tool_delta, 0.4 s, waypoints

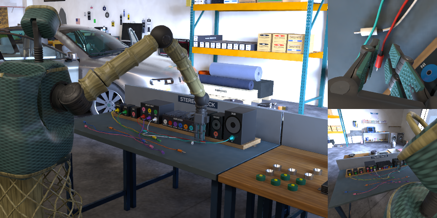R 216 673 2237, -3 100 1, 43 1 90, 22. Camera 711, 0 22 98, 100 -1 0

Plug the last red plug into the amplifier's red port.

R500500517500506495500
